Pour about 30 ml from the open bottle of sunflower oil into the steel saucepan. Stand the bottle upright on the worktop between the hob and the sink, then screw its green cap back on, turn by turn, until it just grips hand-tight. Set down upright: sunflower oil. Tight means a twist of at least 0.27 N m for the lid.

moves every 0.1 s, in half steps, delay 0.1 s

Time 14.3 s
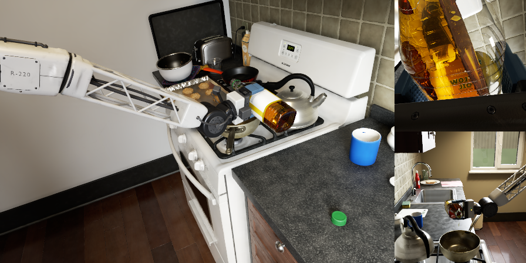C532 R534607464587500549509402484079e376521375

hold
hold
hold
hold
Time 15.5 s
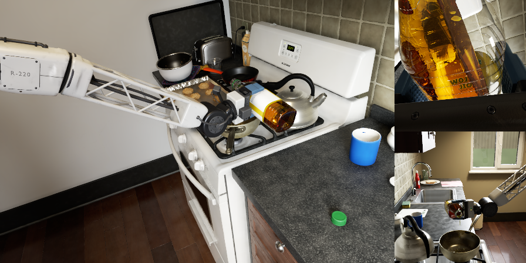C532 R534607464587500549509402484079e376521375

hold
hold
hold
hold
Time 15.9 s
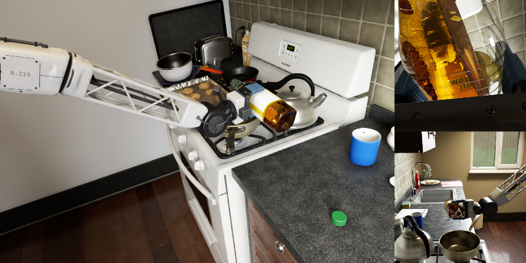C532 R534607464587500549509402484079e376521375

hold
hold
hold
hold
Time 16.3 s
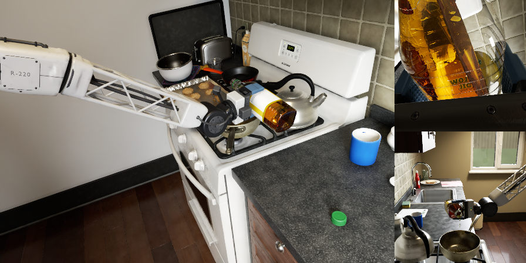C532 R534607464587500549509402484079e376521375

hold
hold
hold
hold
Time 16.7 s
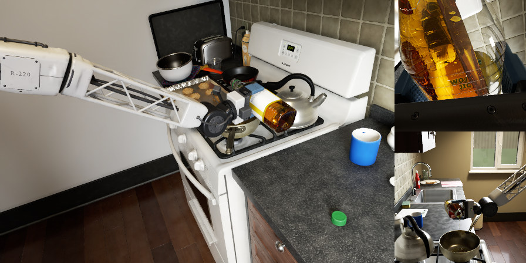C532 R534607464587500549509402484079e376521375

hold
hold
hold
hold
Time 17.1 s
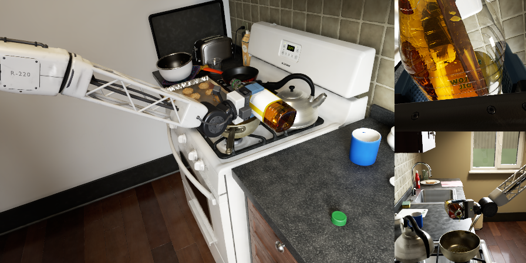C532 R534607464587500549509402484079e376521375

hold
hold
hold
hold
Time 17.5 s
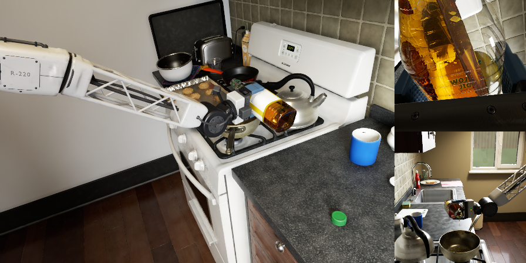C532 R534607464587500549509402484079e376521375

hold
hold
R500496500506500502500
R500494500514500509500
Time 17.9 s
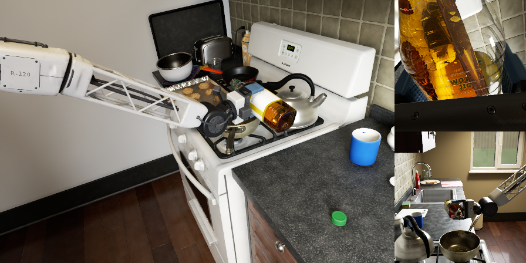C532 R534607464587500549509402483079e376521375

R500492500521500513500
R501490496525500514500
R506488487527502515500
R511486476529502515500
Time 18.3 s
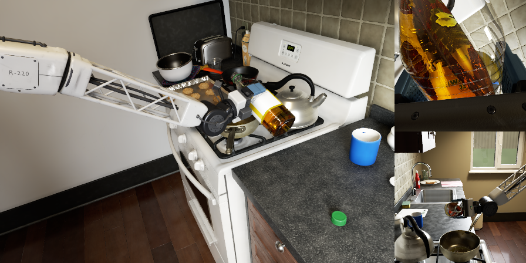C532 R534606463587500549520408465078e375521375

R520484462529504513500
R527482448529504513500
R528480442529504515500
R529482440529506515500
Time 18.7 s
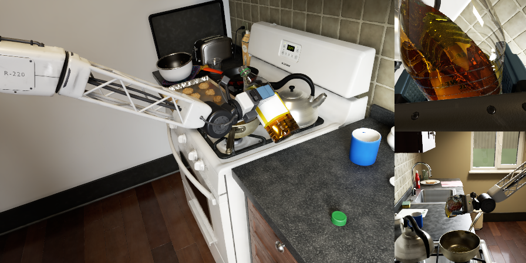C532 R539603453588500547531425442078e376520371

R529486440529506513500
R529488440529506513500
R531490440529508513500
R531494440529508513500
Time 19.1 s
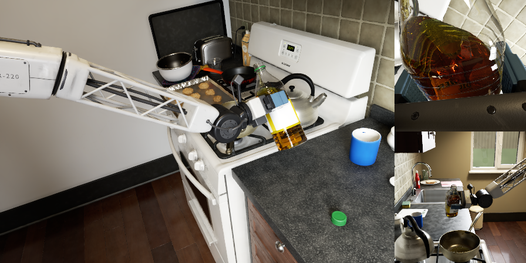C532 R545601441590500543535442427078e377520367

R531500440531508514500
R529500440532508512500
R529502440530510511500
R529506440530510511500
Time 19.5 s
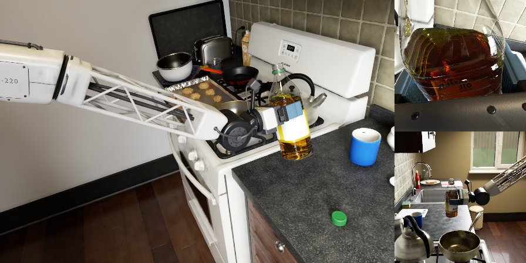C532 R551601428593500537535465413078e379520364

R529508440532508512500
R531514439532508510500
R528524444527510508497
R524538449521508506497
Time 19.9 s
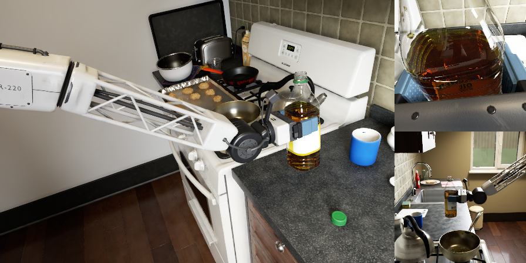C532 R558606414595500530530492405078e384522360

R518548462513506504497
R512558474506504502497
R507556483502504501497
R506544487501502498497
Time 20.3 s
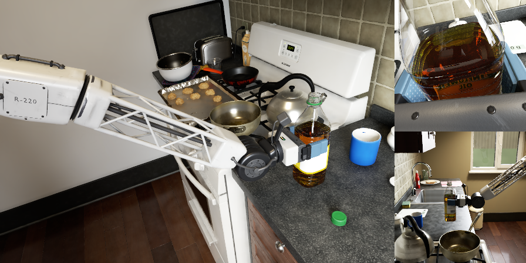C532 R561616408596500527527499404078e389526359

R504528493501502498497
R501520496500500500497
R500514500500500500497
R500514500500500500497
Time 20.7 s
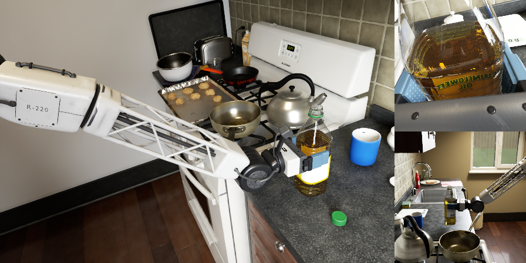C532 R562622406596500527527499404078e393529360

R500508500500500500497
hold
hold
R500500500500500500497
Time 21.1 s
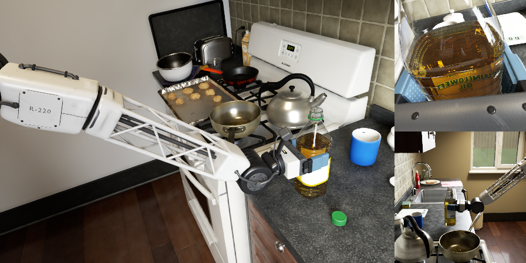C532 R562624406596499526526500404078e393530360

R500500500500500500497
R500500500500500500497
R500500500499500502497
R500500500499500502497
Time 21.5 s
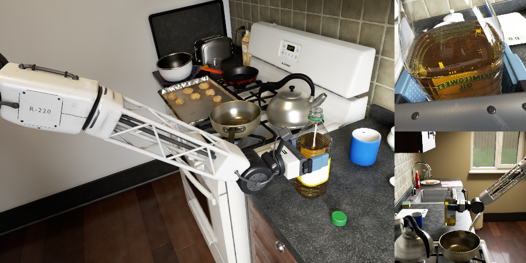C532 R562624406596499526526500404078e393530360

hold
R500500500500500500500
hold
R500500500500500500497
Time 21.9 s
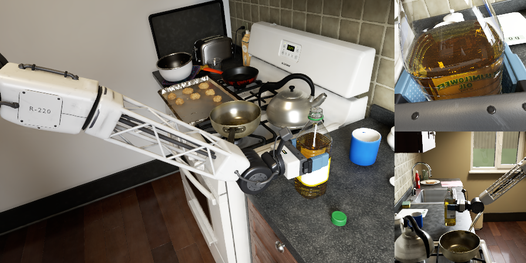C532 R562624406596499526526500404078e393530360

R500500500500500500497
R500500500500500500497
R502500501499500502497
hold
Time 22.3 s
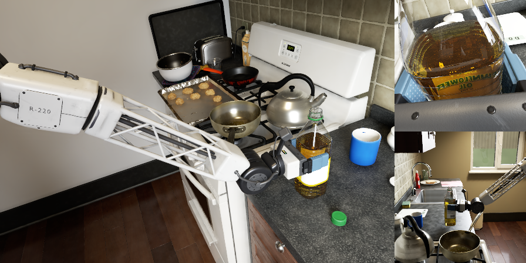C532 R562624406596499526526500404078e393530360

R500500500500500500500
hold
hold
R500500500500500500497
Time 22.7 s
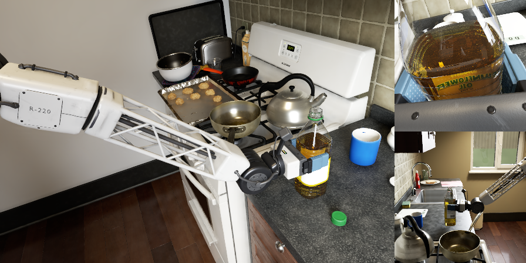C532 R562624406596499526526500404078e393530360

R500500500500500500497
hold
hold
hold
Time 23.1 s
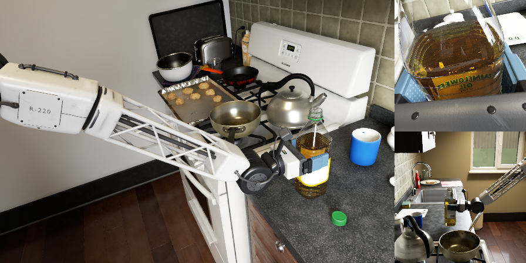C532 R562624406596499526526500404078e393530360

hold
hold
hold
hold
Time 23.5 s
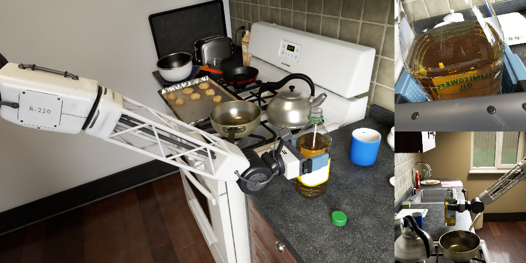C532 R562624406596499526526500404078e393530360

hold
hold
hold
hold
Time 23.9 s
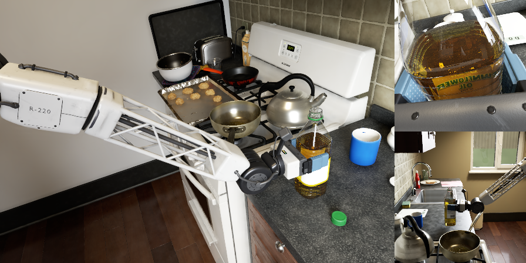C532 R562624406596499526526500404078e393530360

hold
hold
R502500501500500500497
R502500501500500500497
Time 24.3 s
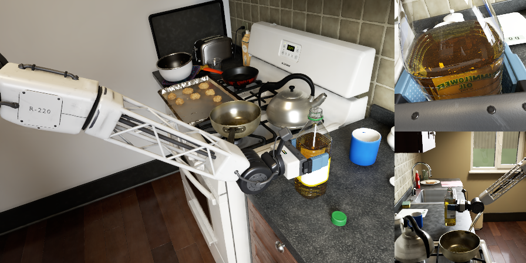C532 R562624406596499526526500404078e393530360

hold
hold
R500500500500500500497
R500500500500500500497
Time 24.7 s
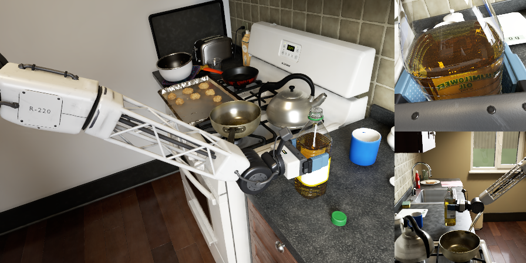C532 R562624406596499526526500404078e393530360

hold
R502500501500500500497
R502500501499500502497
hold
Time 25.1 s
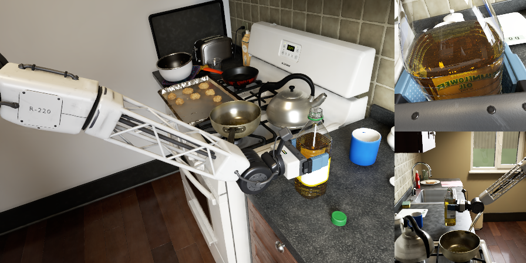C532 R562624406596499526526500404078e393530360

R500500500500500500500
hold
hold
R500498500500500500500
